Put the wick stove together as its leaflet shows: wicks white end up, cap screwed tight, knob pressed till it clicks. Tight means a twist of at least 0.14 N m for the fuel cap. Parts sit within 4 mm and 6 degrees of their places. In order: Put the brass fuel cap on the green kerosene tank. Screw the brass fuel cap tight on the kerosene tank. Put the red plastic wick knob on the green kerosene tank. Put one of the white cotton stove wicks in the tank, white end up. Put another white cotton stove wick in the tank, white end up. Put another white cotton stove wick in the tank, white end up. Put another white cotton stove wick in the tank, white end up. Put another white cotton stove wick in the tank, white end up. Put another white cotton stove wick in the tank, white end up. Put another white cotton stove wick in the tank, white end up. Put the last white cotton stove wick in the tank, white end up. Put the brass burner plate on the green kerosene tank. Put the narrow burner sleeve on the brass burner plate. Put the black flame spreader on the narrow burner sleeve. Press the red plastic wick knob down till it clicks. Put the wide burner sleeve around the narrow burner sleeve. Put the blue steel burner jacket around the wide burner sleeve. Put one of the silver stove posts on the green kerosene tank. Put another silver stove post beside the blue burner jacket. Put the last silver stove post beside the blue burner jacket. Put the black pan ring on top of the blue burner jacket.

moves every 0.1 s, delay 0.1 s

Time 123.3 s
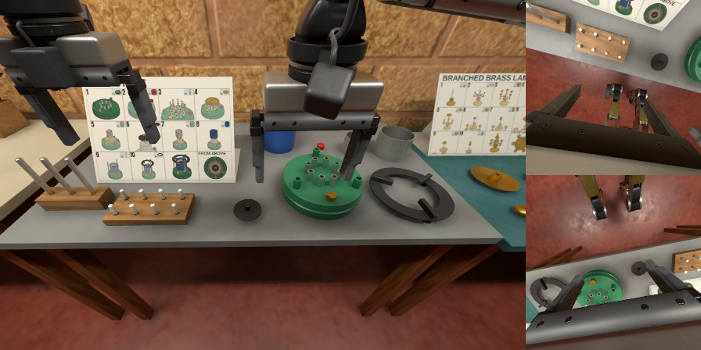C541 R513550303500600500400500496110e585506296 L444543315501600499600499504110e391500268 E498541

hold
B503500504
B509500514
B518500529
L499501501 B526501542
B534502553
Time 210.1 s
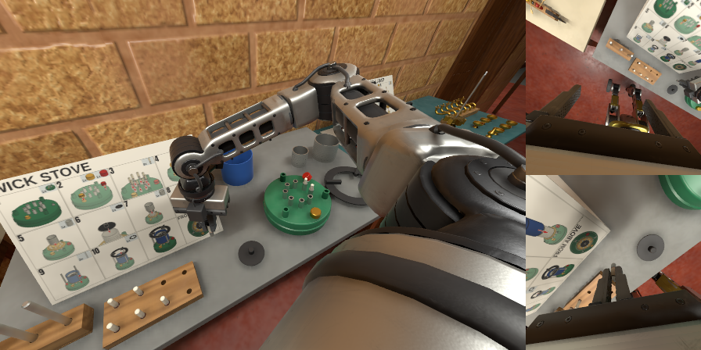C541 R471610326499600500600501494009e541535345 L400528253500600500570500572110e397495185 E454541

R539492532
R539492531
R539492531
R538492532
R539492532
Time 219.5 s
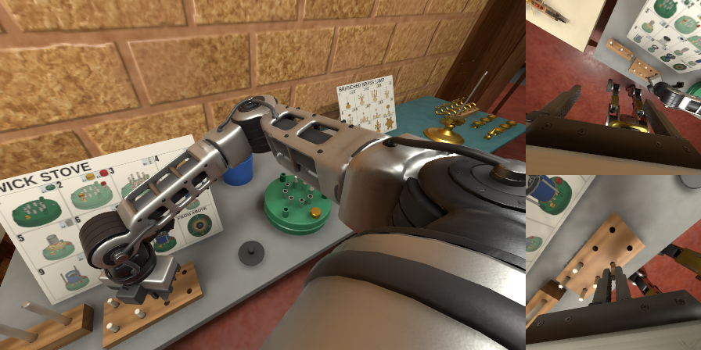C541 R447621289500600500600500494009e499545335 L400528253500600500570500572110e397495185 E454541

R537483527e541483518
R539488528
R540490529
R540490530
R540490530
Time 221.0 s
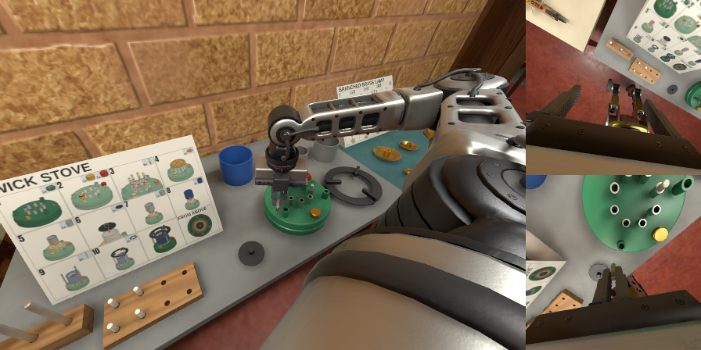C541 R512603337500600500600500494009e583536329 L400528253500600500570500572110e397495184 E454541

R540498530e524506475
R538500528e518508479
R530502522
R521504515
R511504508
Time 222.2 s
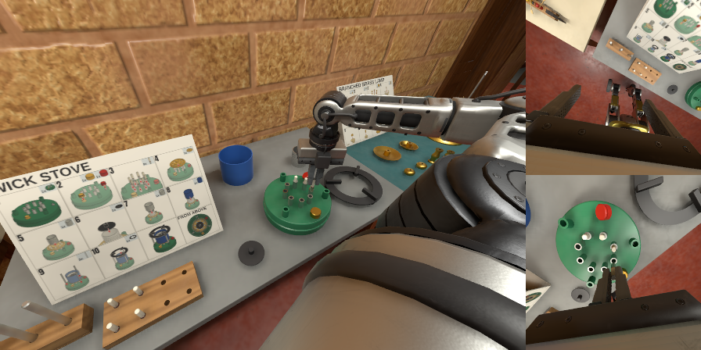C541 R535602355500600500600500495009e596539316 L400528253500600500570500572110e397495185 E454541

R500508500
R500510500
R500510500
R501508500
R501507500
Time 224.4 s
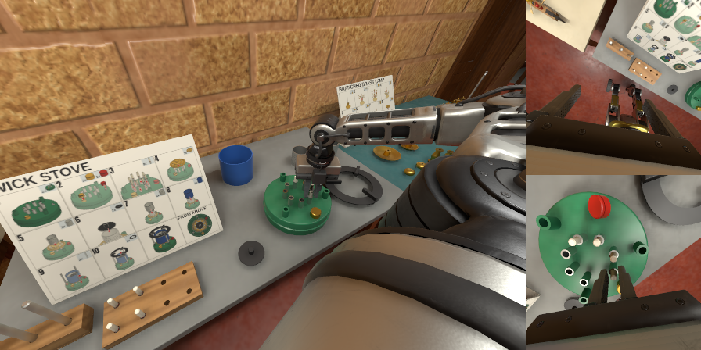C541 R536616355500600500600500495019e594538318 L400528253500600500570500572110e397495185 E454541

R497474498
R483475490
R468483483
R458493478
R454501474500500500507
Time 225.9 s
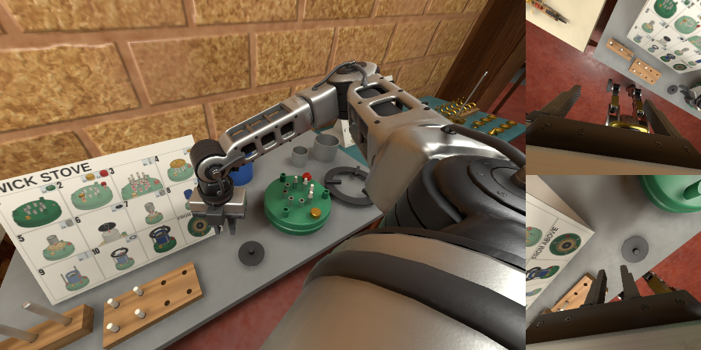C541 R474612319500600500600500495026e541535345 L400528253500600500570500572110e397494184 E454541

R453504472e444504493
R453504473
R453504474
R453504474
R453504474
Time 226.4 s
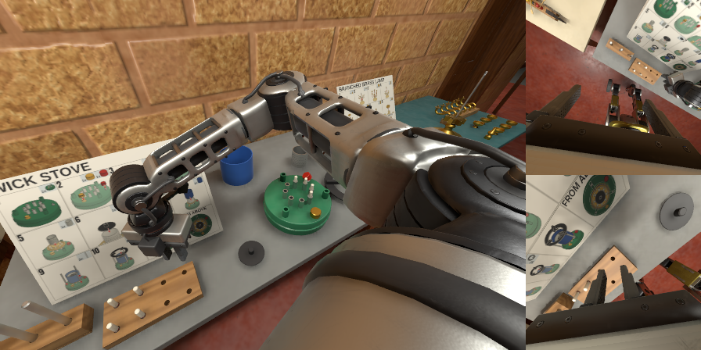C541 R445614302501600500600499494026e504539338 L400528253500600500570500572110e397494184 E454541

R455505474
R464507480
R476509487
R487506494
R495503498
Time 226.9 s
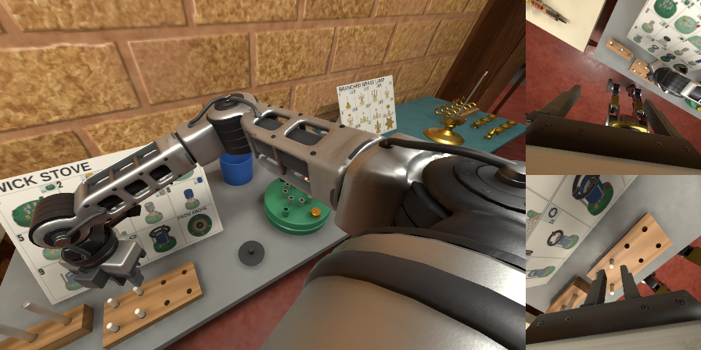C541 R428618292501600500600499494026e488544327 L400528253500600500570500572110e397494185 E454541

hold
R500500501
hold
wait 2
R500506500
R500512500
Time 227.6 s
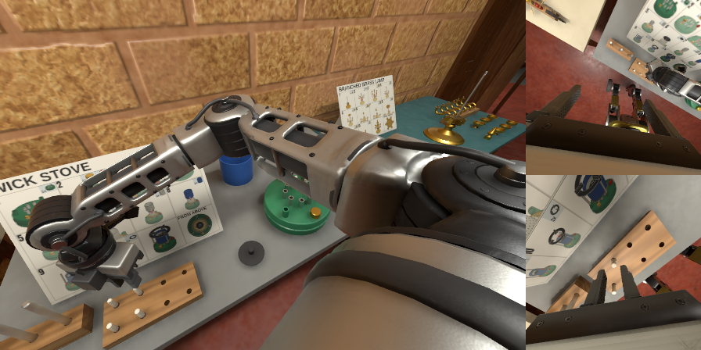C541 R428618292500600500600500494026e488544327 L400528253500600500570500572110e397495185 E454541

R500515500
R500516500
R501517500
R500516501
R500511500
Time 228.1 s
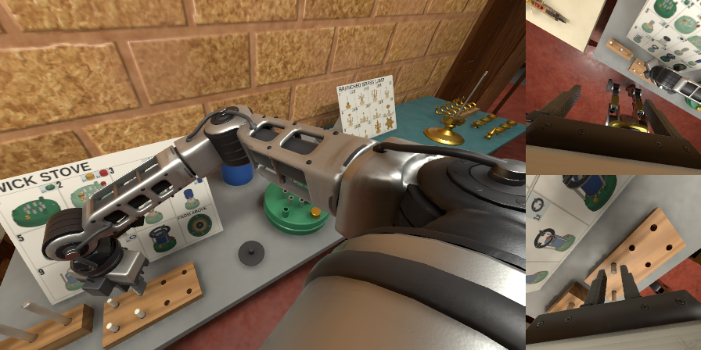C541 R428627292500600500600500494026e488549326 L400528253500600500570500572110e397495184 E454541

R500506500
hold
hold
R500500500500500500474
hold
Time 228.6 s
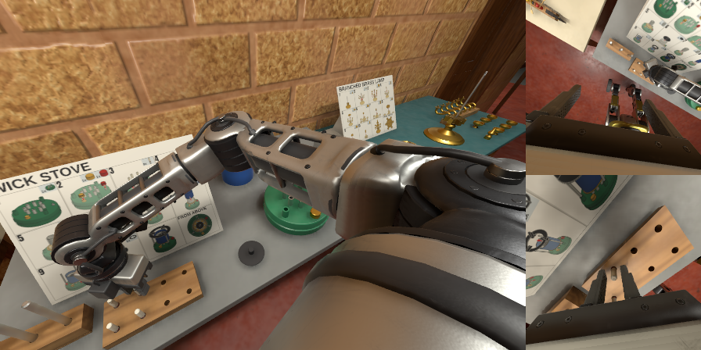C541 R428630293500600500600500494026e488550325 L400528253500600500570500572110e397495184 E454541

hold
hold
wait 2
R500487500
R502474502
R513471511e513478515
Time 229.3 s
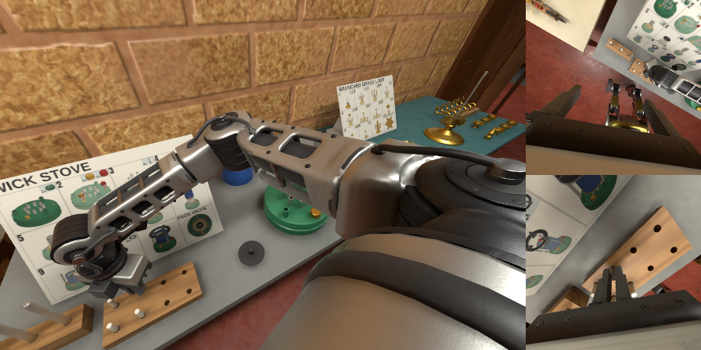C541 R428626293500600500600500494009e488547327 L400528253500600500570500572110e397495184 E454541

R525475520
R534481527
R538488531
R540492533
R540493533
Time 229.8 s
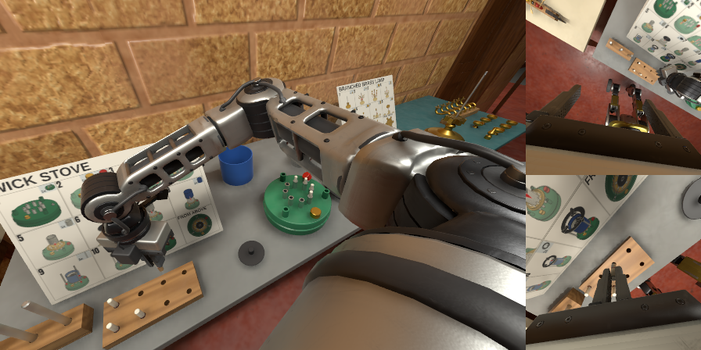C541 R444615306499600500600501494009e508539340 L400528253500600500570500572110e397494184 E454541

R540494533
R540493533
R540493532
R540493532e549492504
R540492533e549492500 Le500497499
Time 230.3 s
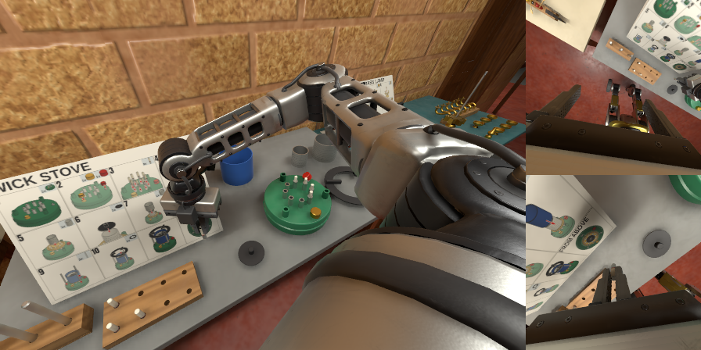C541 R464611322500600500600500494009e530536345 L400528253500600500570500572110e397495184 E454541

R540492533e547494496
R541492532
R540491532
R539491533
R540492533
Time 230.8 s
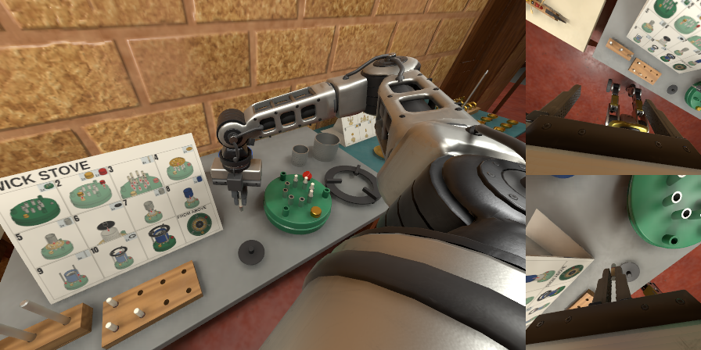C541 R487606341500600500600500494009e557533343 L400527253500600500570499572110e398494185 E454541

R540492533
R540492533500500500500e531500485
R539493533e526499485
R538495531
R531500525
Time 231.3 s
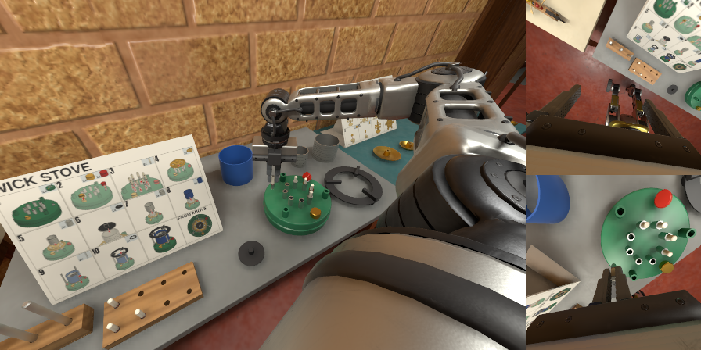C541 R511602361500600500600500494009e578535333 L400528253500600500570500572110e397494184 E454541

R521503517
R511502510
R504501504
hold
R500500500
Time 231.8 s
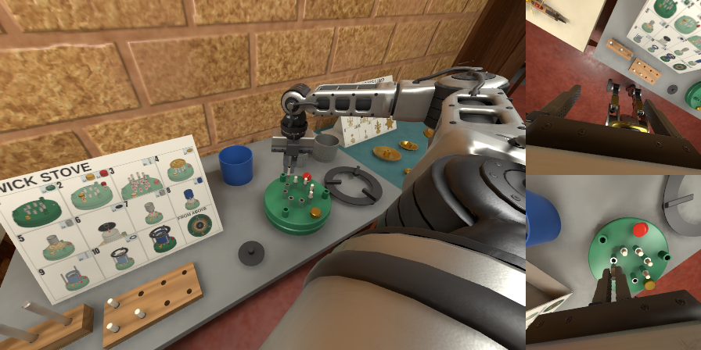C541 R519603368500600500600500494009e580536331 L400528253500600500570500572110e397494184 E454541

hold
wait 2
R500504500
R499508500
R499510500
R500510500
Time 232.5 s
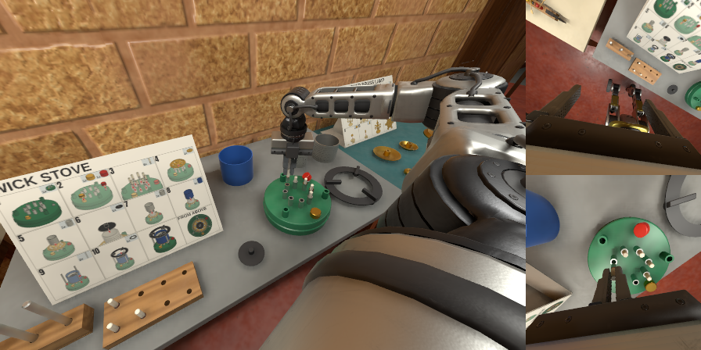C541 R519606368500600500600500494009e580536332 L400528253500600500570500572110e397494184 E454541

R501509500
R501507500
R500507500
R499507500
R500505500
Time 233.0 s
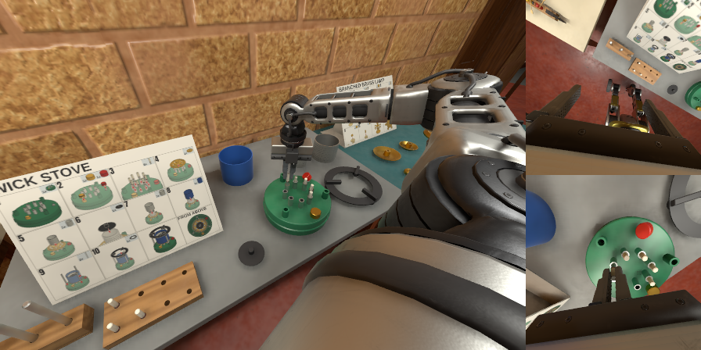C541 R519610368500600500600500494009e579536332 L400528253500600500570500572110e397494184 E454541

hold
hold
R500506500
R500513500
R500513500
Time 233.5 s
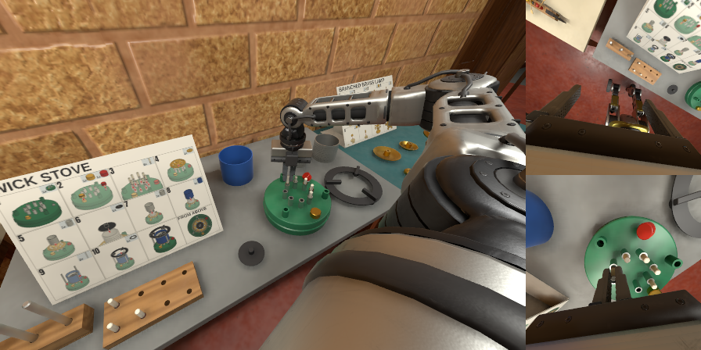C541 R519613368500600500600500494009e578537333 L400528253500600500570500572110e397494184 E454541

R500509500
R500505500
R500503500500500500510
R500501500
hold
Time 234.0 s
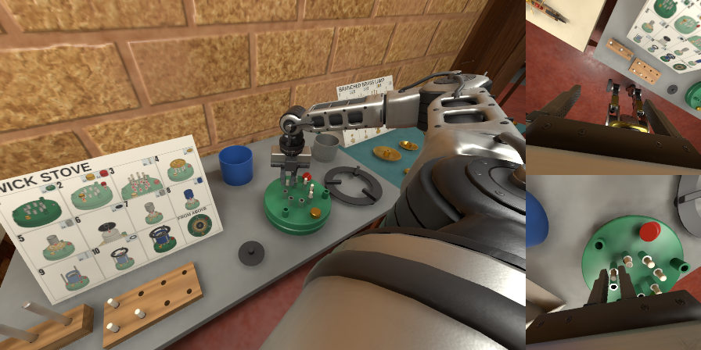C541 R519616368500600500600500494019e578537333 L400528253500600500570500572110e397494184 E454541

hold
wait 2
R500487500
R498474498
R487475487
R475483476
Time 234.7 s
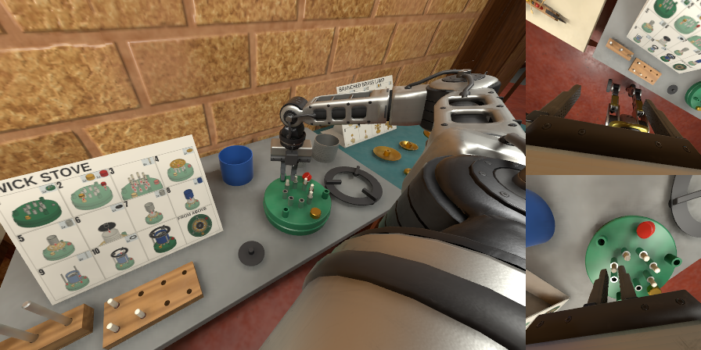C541 R517608365500600500600500494019e579536332 L400528253500600500570500572110e397494184 E454541

R466493469
R463502465500500500507e478496513 Le500501500
R462507463e473495515
R462507464
R463508463499500500500
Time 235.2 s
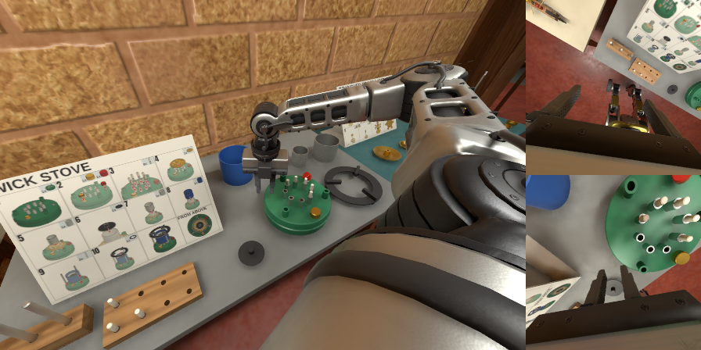C541 R499608348500600501600500494026e570535338 L400528253500600500570500572110e397494184 E454541

R463507462
R463506462
R463506462e454500509
R463506462e451500507
R464505462e449502503
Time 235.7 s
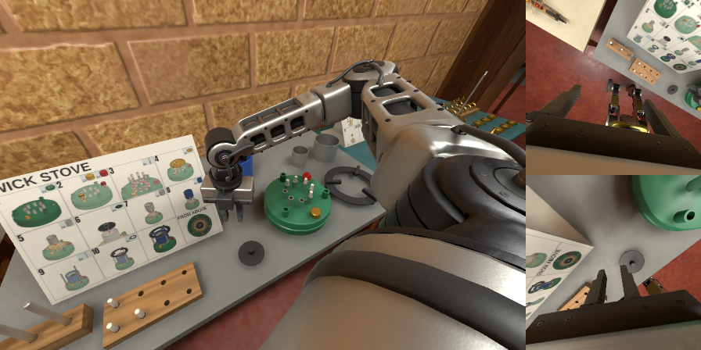C541 R476612325500600500600500494026e542535345 L400528253500600500570500572110e397494184 E454541

R464505462
R463505462
R463504462
R463503462
R463504462
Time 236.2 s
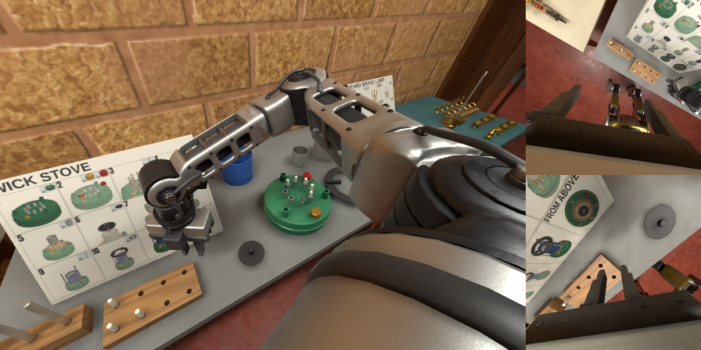C541 R458614306500600500600500494026e519538343 L400528253500600500570500572110e397494184 E454541

R463504462e451504479
R463504463e454503476
R464504465e459507474
R472507472
R481508481
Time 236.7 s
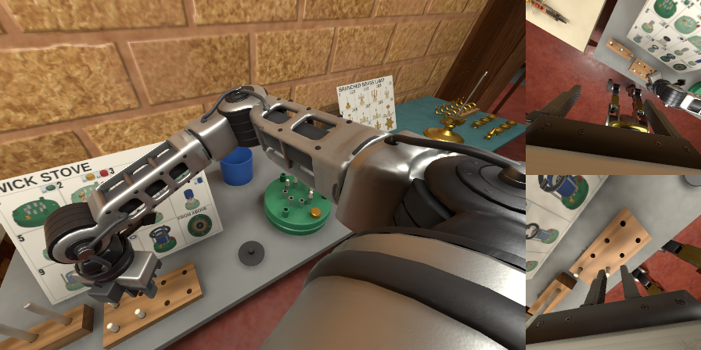C541 R437617284500600500600500494026e490542329 L400528253500600500570500572110e397494184 E454541

R490505490
R496502496
hold
hold
hold
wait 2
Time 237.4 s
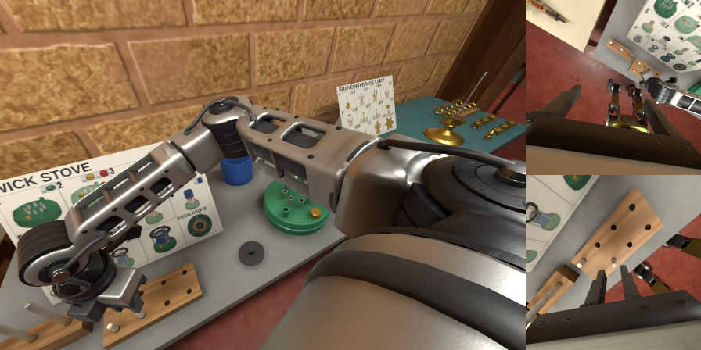C541 R434619281500600500600500494026e487544326 L400528253500600500570500572110e397494184 E454541

R501506500
R501512500
R500516500
R500517501501500500500
R500517500
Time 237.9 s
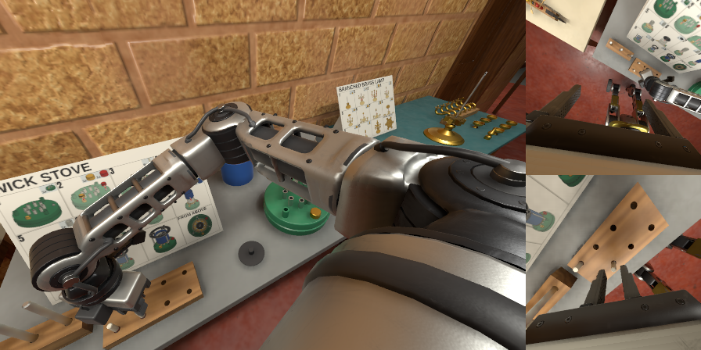C541 R434624282500600500600500494026e487546326 L400528253500600500570500572110e397494184 E454541

R500515500
R500511500
R500506500
hold
hold
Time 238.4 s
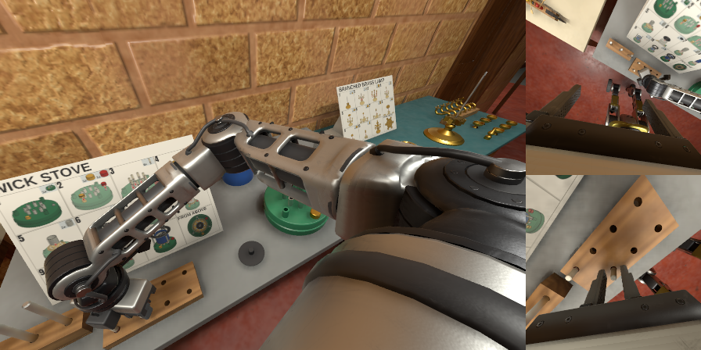C541 R434630282500600500600500494026e487550324 L400528253500600500570500572110e397494184 E454541

R500500500500500500474
hold
hold
hold
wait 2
R500487500
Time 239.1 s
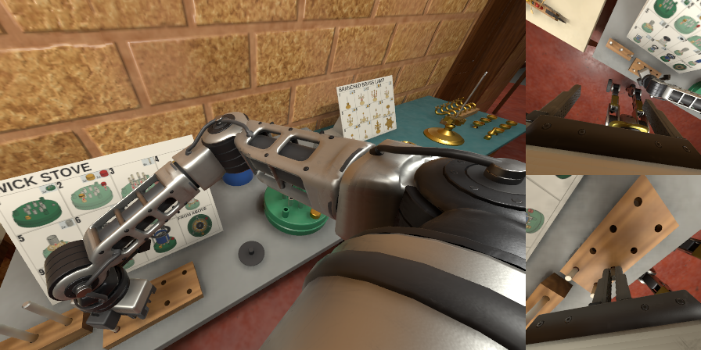C541 R434630282500600500600500494009e487550324 L400528253500600500570500572110e397494184 E454541

R502474502
R513471509
R525474517
R535480524
R540487528
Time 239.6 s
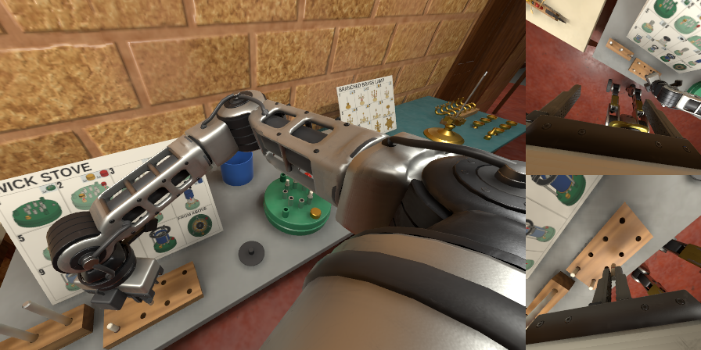C541 R444617288499600501600501494009e497542334 L400528253500600500570500572110e397494184 E454541

R542491529e543487523
R542492529
R542492530
R542492530
R542492530
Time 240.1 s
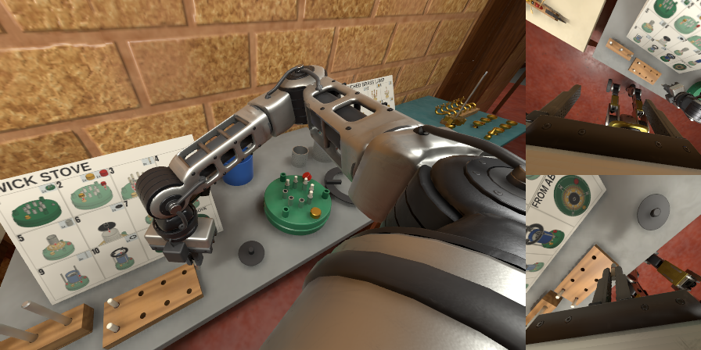C541 R465612303499600500600501494009e518537343 L400528253500600500570499572110e397494184 E454541

R542492530
R542492530
R542491530e559493493
R542491530
R541492530
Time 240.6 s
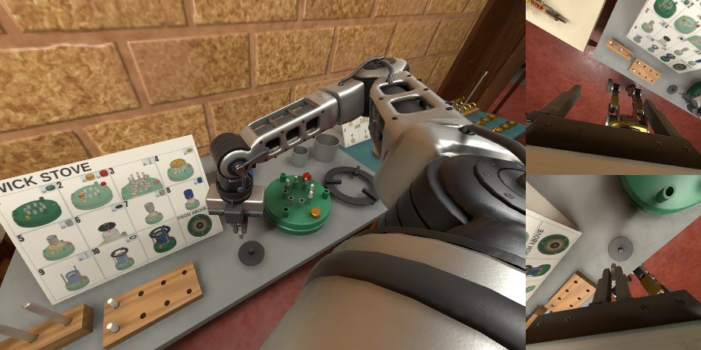C541 R488607320499600501600501494009e551534344 L400528253500600500570500572110e397495184 E454541

R541493530
R541493531
R541493531
R541493532
R540495532
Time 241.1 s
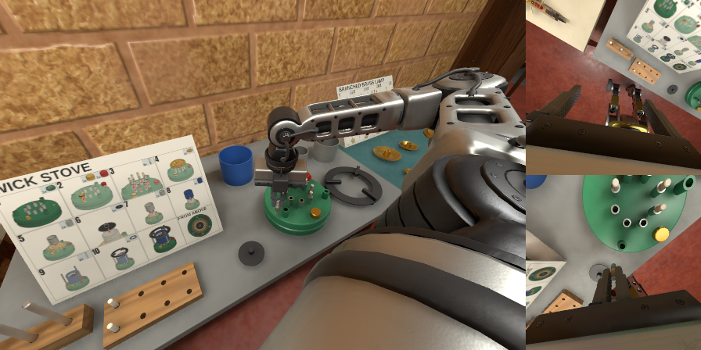C541 R513603339500600500600500494009e584536328 L400528253500600500570500572110e397495184 E454541

R539497530
R531501523e517506481
R521504516e510506489
R511503509
R504502504
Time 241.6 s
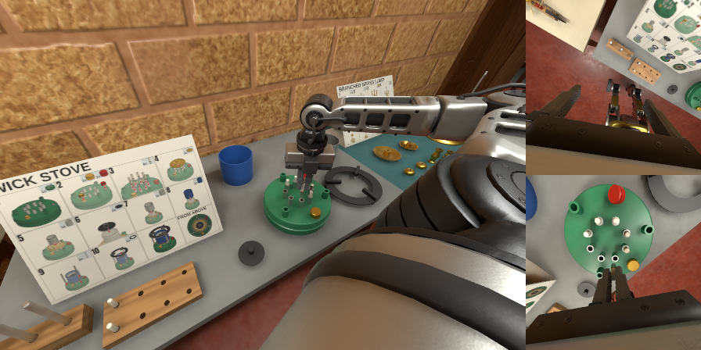C541 R528602350500600500600500494009e593539319 L400528253500600500570500572110e397494184 E454541

hold
R500500500
R500500500499500500500
hold
hold
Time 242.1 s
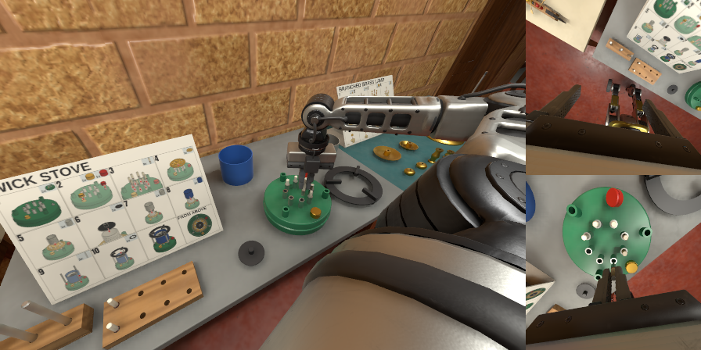C541 R528603351500600500600500494009e593538320 L400528253500600500570500572110e397494184 E454541

hold
R500503500
R500507499
R500510499
R500510500
R500509500
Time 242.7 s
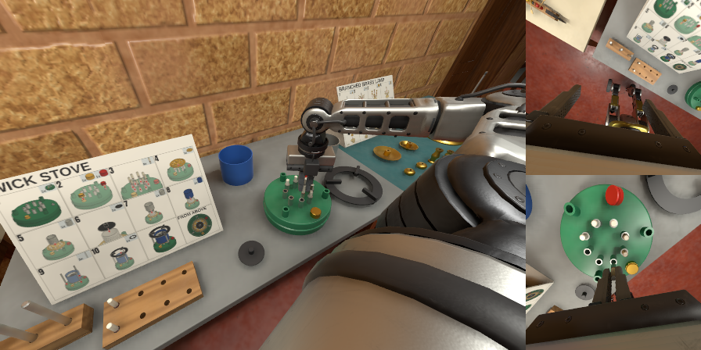C541 R528606350500600500600500494009e592538320 L400528253500600500570500572110e397494184 E454541

R500507500
R500507500
R500507500
R500505500
hold
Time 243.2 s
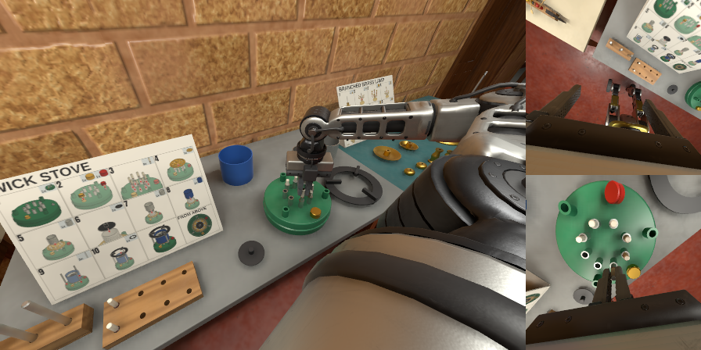C541 R528610351500600500600500494009e592538321 L400528253500600500570500572110e397494184 E454541

hold
R500506500
R500513500
R500513500
R500509500
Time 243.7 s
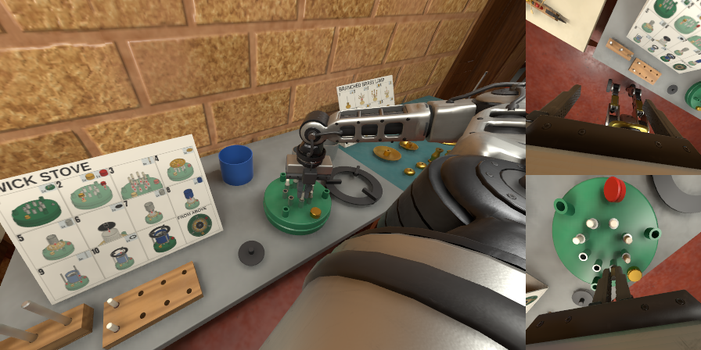C541 R528614351500600500600500494009e591538322 L400528253500600500570500572110e397494184 E454541

R500505500
R500502500501500500510
R500501500
hold
hold
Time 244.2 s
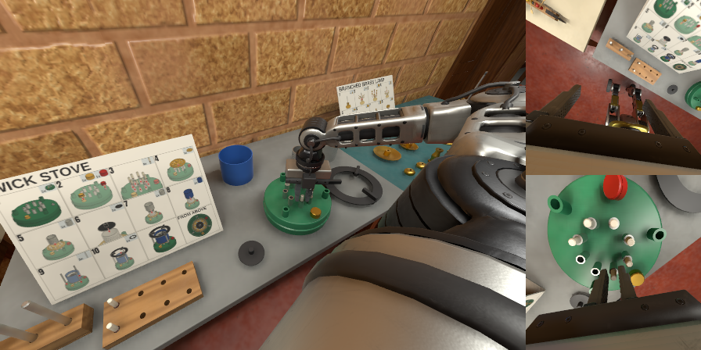C541 R528616351500600501600500494019e591538322 L400528253500600500570500572110e397494184 E454541

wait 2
R500487500
R497475499
R486475491500498500500
R473481483499495500500
R462490479499493500500
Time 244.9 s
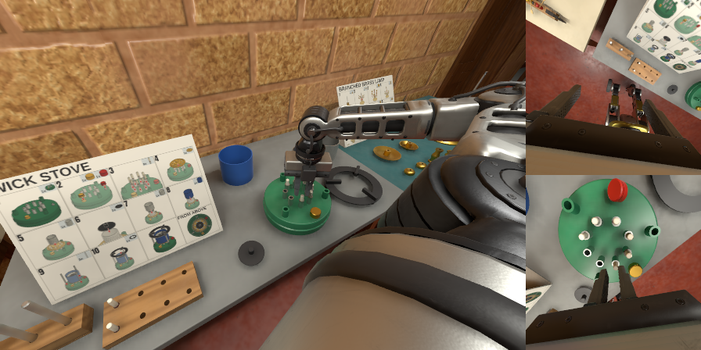C541 R526608349500600501600500495019e591538322 L400528253500600500570500572110e397494185 E454541

R457499476500491500507
R455504474500489500500e462493530
R455505474500487500500e456491529 Le500498499
R456506474500486500500e452493526
R456506474500486500500e448496522
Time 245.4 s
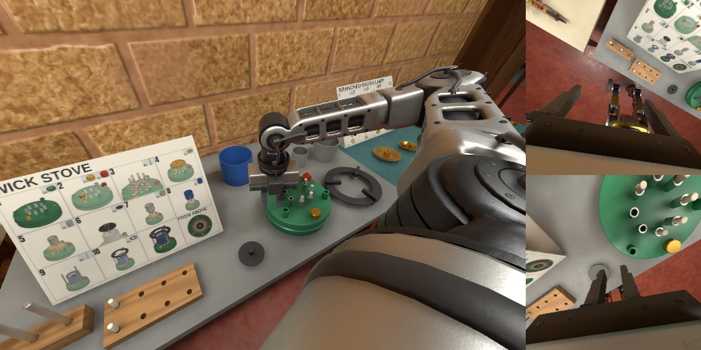C541 R503607336500600500599500514026e573535336 L400528253500600500570500572110e397494184 E454541

R456506474500486500500e447496519
R456505475500486501500e445498513
R455505474499485501500e445498509
R456505474500485500500
R455505474500485500500
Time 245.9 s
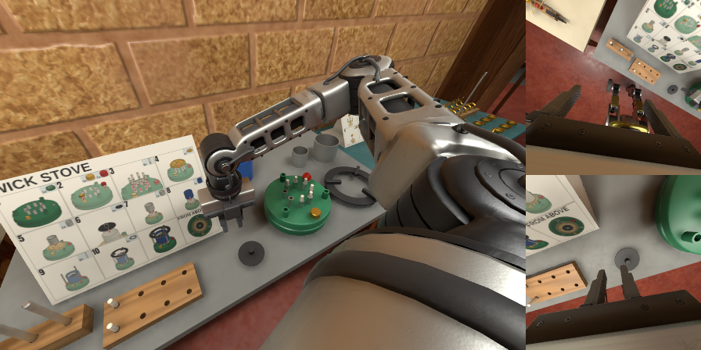C541 R476611320500600500590499544026e536533345 L400528253500600500570500572110e397494184 E454541

R456506474500485501500
R456505474500485501500
R455504475500485500500
R455504475500486500500e451504483
R455504475500488501500e453504479
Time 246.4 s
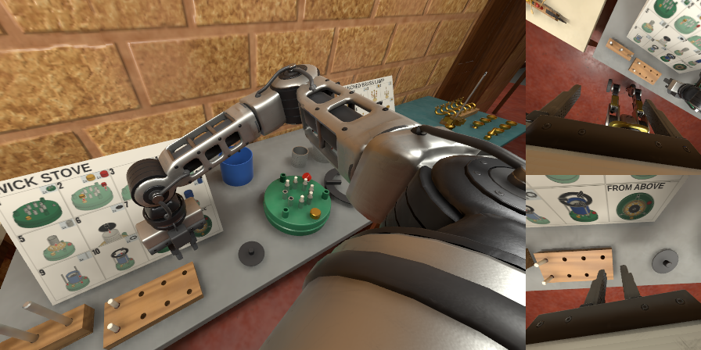C541 R451613305501600500574499568026e507537339 L400528253500600500570500572110e397495184 E454541

R455504475500488501500e456506476
R455504475500489501500
R456505475500491501500
R458507477500493500500
R467508482
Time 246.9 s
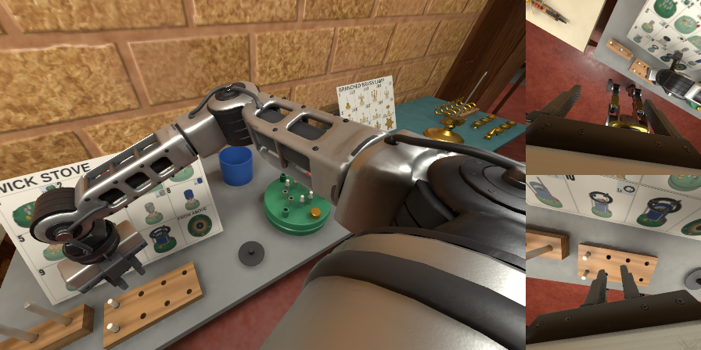C541 R426616291501600500559499581026e484541323 L400528253500600500570500572110e397494184 E454541

R477508488
R488505495
R495502499
R499501500500500501500
hold
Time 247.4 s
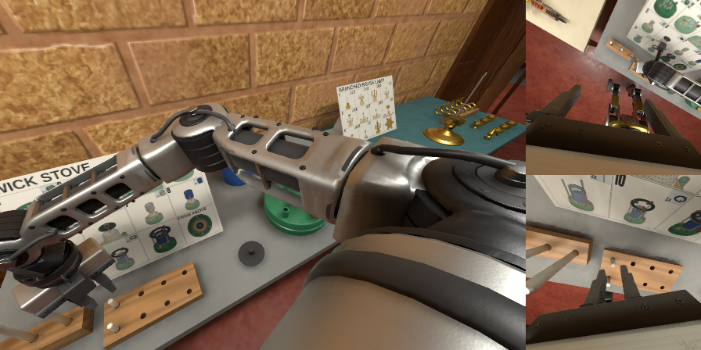C541 R417619286501600500557499582026e479544317 L400528253500600500570500572110e397494184 E454541

hold
R500500501
hold
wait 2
R500505500
R500511500
